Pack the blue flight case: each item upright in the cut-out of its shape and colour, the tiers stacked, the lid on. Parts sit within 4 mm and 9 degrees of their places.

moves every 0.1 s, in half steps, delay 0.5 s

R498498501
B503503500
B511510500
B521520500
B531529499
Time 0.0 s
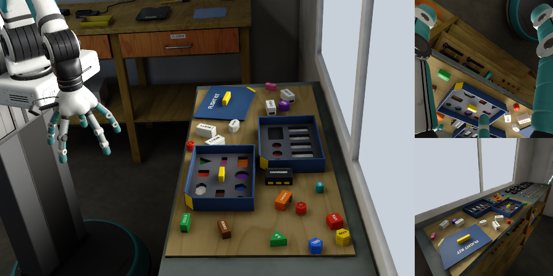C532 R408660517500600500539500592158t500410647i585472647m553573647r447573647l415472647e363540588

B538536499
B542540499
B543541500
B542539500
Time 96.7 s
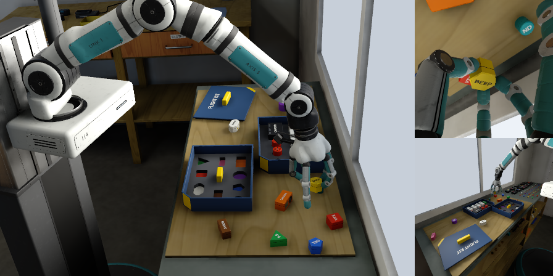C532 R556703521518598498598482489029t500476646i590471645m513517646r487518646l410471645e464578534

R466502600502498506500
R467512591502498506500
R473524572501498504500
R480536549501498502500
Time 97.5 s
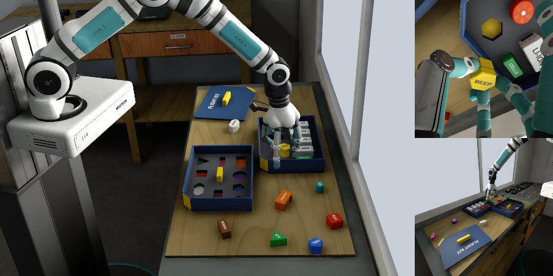C532 R541704565510600499599490493029t500476646i589471645m513517646r487518646l411471646e460574554

hold
hold
hold
R497502499501500496500
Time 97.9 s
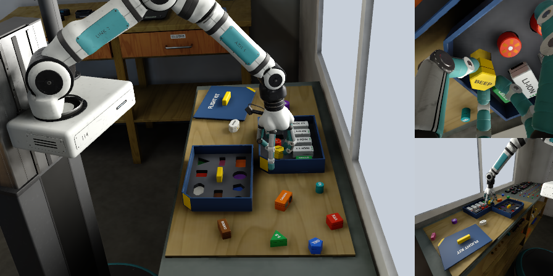C532 R540713570508600499599492494029t500476646i589471645m513517646r487518646l411471646e463578557

R497508499502498493500
R497510499
R497508497
R497508499
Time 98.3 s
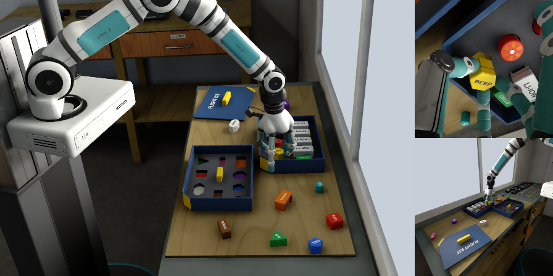C532 R539713570508600499599491494029t500476646i589471645m513517646r487518646l411471646e463578557

R497508499
R497508499
R497506499
hold
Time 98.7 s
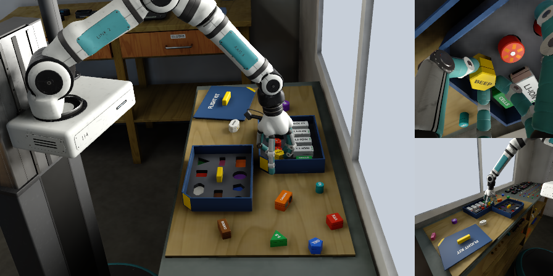C532 R540715570511599500599489495029t500476646i589471645m513517646r487518646l411471646e463579557

R497500499
hold
Rt500513493m493492495r508492494
Rt500510495m495494496r506494496
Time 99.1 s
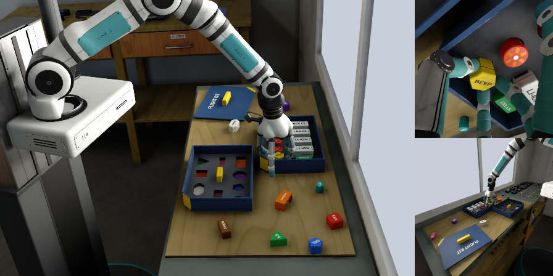C532 R540717570511599500599489495029t500476646i589471645m513517646r487518646l411471646e464580557

Rt500503499m498498499r502498499
Rt500499500m501500500r499500500
hold
Rt500499500m500501500r499501500
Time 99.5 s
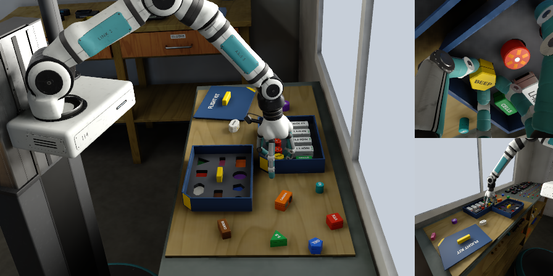C532 R540718570511599500599489495029t500476646i589471645m513517646r487518646l411471646e464580557

Rm500501500
Rt500497500i503499499m502503500r498503500l497499499
hold
hold
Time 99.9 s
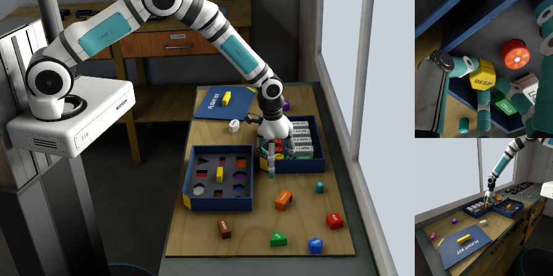C532 R540718570511599500599489495032t500475646i589471645m514518647r486519646l411471646e464580557

Rt500500499
Rt500501500r499501500
hold
Rt500501500r499501500
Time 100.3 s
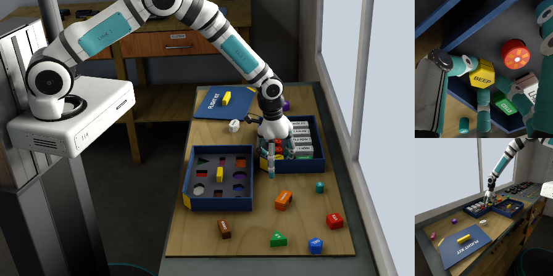C532 R539718570511599500599489495037t500472646i591470644m515520646r485521646l409471645e464580557

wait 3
R497480499
R493462498
R479446492i506498497m500501499l494498496
R459444484501502502500t500499501i513496492m500502500l489496493
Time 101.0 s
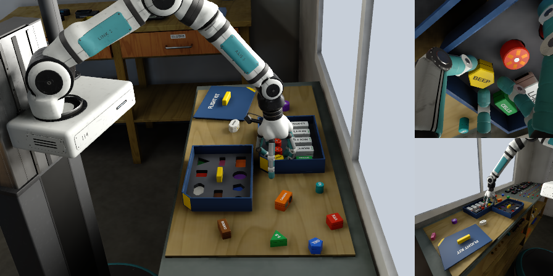C532 R539718570511599500599489495038t500473646i592470644m516521647r484522646l408470644e464580557

R434460473499502504500i513496492l488496492
R413484466500502506500i513496491l488496491
R404498464501502508500i510497492l489496491
R403500463501502508500i507498494m501500500l491497493
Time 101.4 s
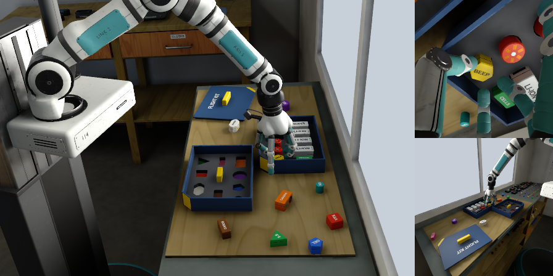C532 R538711569511599500599489495038t500473646i593470643m516521646r483523646l407470644e461575556

R403502463501502508500
R406504464500502506500i504499496
R413508468498502507500l499500499
R425510470498502507500
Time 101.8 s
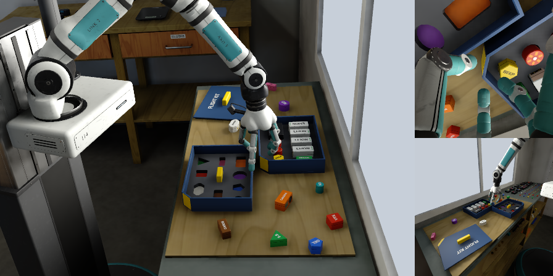C532 R521707563508600500599493493040t500472647i609464633m516523646r483523646l393465634e453564553

R446514478499502504500i503499498
R466514486
R481508494501500502500i503499497
hold
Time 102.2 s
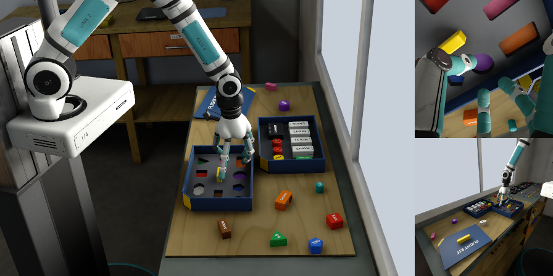C532 R501708555503600500600497492040t500472647i610464632m517523646r483523646l388463630e447557549

hold
hold
R499502498t500504499m498498500r501498500
R498506501t500506499m497496500r502497500
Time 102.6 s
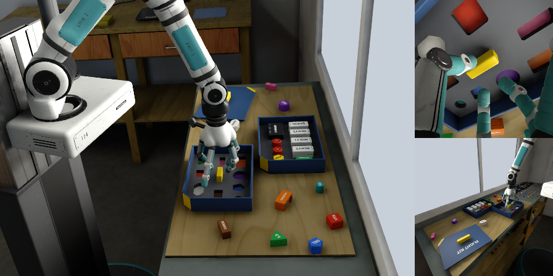C532 R493711552500600500600500491040t500472647i612464630m517523646r483523646l387464629e447557548

R498512501t500505500
R498518501t500504500m497496500r503497500
R497522499t500504500m497496500r503497500
R497522499t500505500m497496500
R497512499t500504500m497496500r502497500
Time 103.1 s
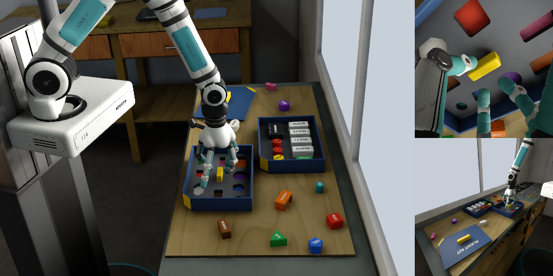C532 R493712552500600500600500491036t500475646i613463629m516521647r484521646l387464629e447557548

Rt500504500m497496500r502497500
R497498499t500505500m497496500r502497500
Rm497496500r502496500
Rt500499500m499499500r502496501
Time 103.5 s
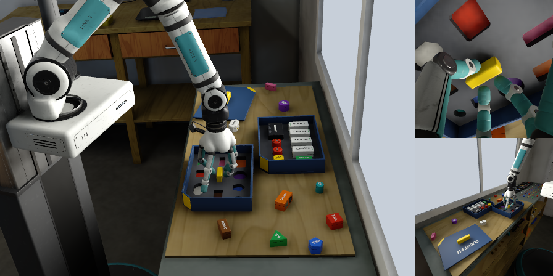C532 R493716552500600500600500491026t500480646i613463629m512517647r487518646l387464629e451561548

Rr503496500
Rt500501499m499498499r501500500
Rt500514494i497501503m493490494r505493495l503501502
Rt500524486i494502505m487482487r511485488l506502505
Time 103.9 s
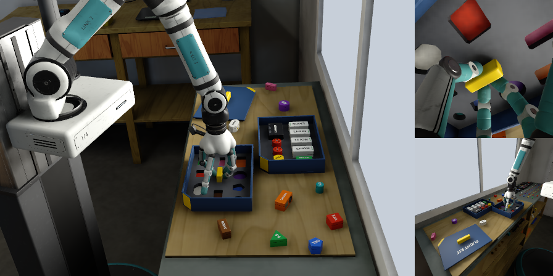C532 R492717552500600500600500491018t500484647i613463629m510514647r489515646l387464629e451561548

R497494499t500529479m484477481r514479482l506502505
R500478500i494502505l506502505
R500458500t500527480i494502505r512480485l506502505
R503432503i494502505m487477482r511480485l506502505
R509412509i494502504l506502504
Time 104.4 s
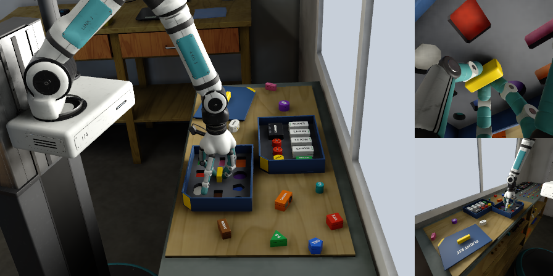C532 R493717552500600500600500491014t500485647i612464630m508513647r491513646l389464630e451561548

R533418525i494502504l506502504
R556438541i494502504l507502504
R575466555i493502504m487476482l507502504
R586486562r510480485l507502504
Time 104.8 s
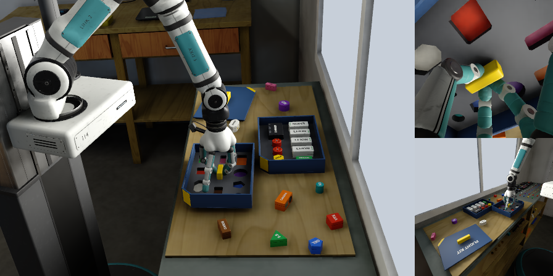C532 R493712552500600500600500491012t500487646i605466636m506512646r493512645l396466636e446556548

R588496563500498500500m488476482l507502503
R587496564i496501502
R587494564
R587496564
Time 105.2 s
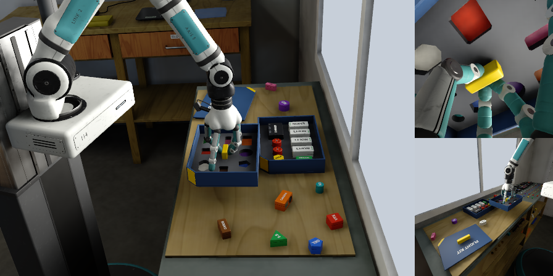C532 R502697559500600500600500491012t500487646i598468641m506512646r493512645l403469641e442554551

R587498564i498501501r510480486
R586500562
R578500558501498497500
R567502549
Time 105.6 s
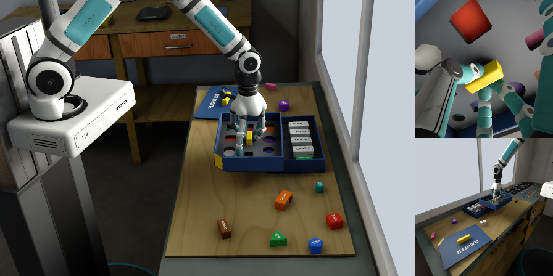C532 R522697573499600500600501492012t500487646i592470644m506512646r493512645l411471645e452564558

R549506534
R531506523
R514502510i499500500m489475482r509480486
hold
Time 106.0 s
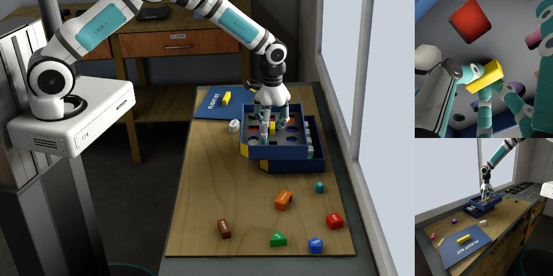C532 R541698587499600500600501492012t500487646i590471645m506512646r493512645l411471645e461579564

hold
R497492499
hold
R497500499499498498500
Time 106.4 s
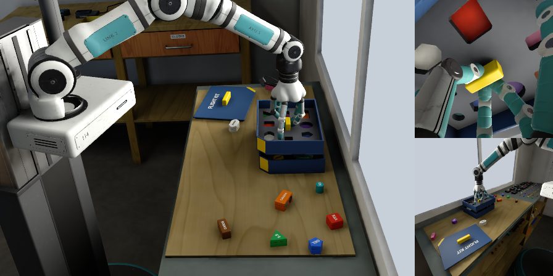C532 R551701594500600500600500493012t500487646i590471645m506512646r493512645l411471645e465588567

R496508499501496497500
R496508499m489475481r508479486
R497504499
R497502499
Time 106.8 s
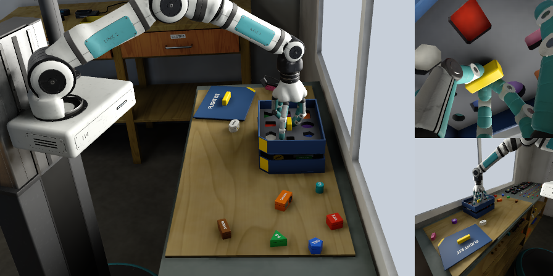C532 R551701594500600500600500493012t500487646i589471645m507512646r493512645l411471645e465588567

R497504499
R497504499
R497504499t500528479m490474481r507480487
hold
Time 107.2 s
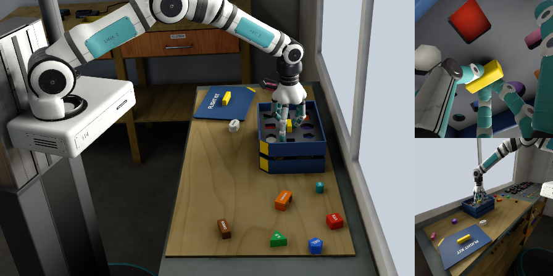C532 R551703595501600500600499494012t500486646i589471645m507512646r493512645l411471645e466589567

hold
hold
R497500499t500515491m494487492r504489494
Rt500501500m500499500r500499500
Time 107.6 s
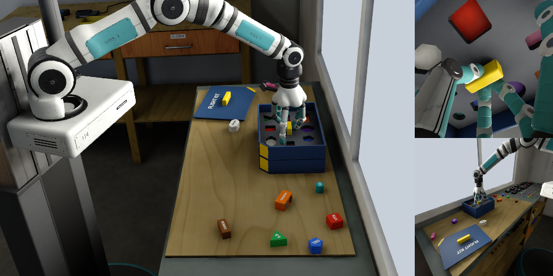C532 R551705594501600501600499494011t500486646i589471645m506512646r493512645l411471645e466590567

Rt500499500m500501500r500501500
Rm501501500r499501500
Rt500500499
Rt500500499i502500499m501501499r499501499l498499499
Rt500497499i503499499m503503499r497503499l497499499
Rt500496500m504504500r497503500
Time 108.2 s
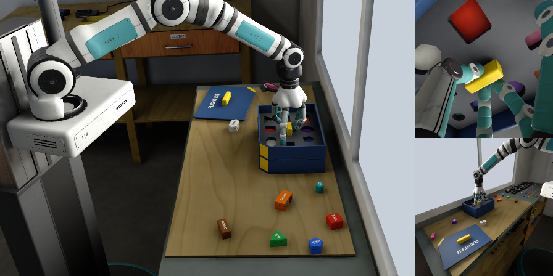C532 R551706594501600501600499494015t500484647i589471645m507513647r492513646l411471645e466590567

Rm503503500
Ri510497494r499501501l490497494
Ri513496492m501500500r499500501l485495491
Ri513496492l484495490
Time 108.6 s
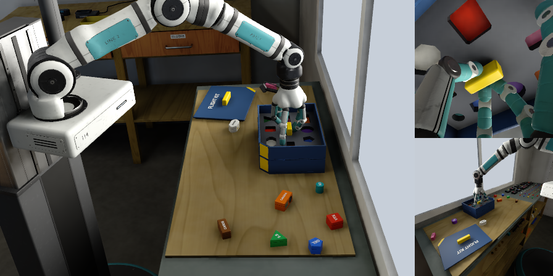C532 R551706594501600501600499494018t500483646i590471644m508515646r491515645l410471644e466591567

Ri512496491l488496491
Ri509497493l493498494
Rm501500500
R495488497t500496500m503503500r497503500l496499496
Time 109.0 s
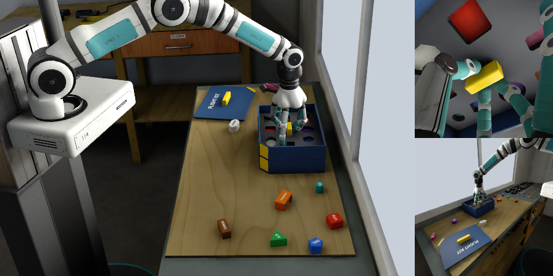C532 R551706594501600501600499494025t500480646i599468640m511517646r489517646l401468640e466591567

R495470497t500492500i502499498m505506500r495506500
R488456483500498500500t500491500m506507500r494508500
R473452458500496500500l497499497
R458460432500494500500l498499498
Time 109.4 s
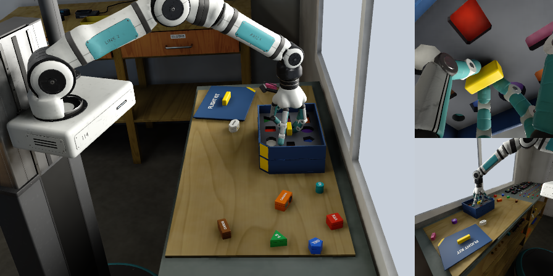C532 R551706594501600501600499494025t500480646i610464631m511517646r488517646l390464632e466591567

R448474414500492500500
R445488404499492503500l497499497
R444494403499492503500
R443498403500492500500
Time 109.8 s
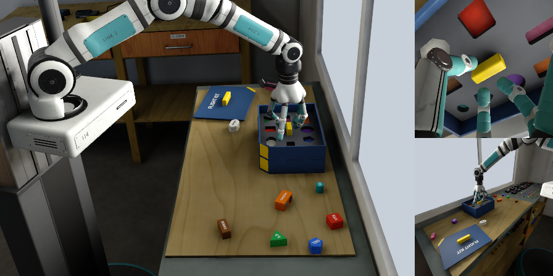C532 R548699590501600500600499496042t500471646i613463629m517523646r483523646l390464632e463583565

R441498404500492500500
R440500402498492501500
R442502401498492501500
R443504403498492501500
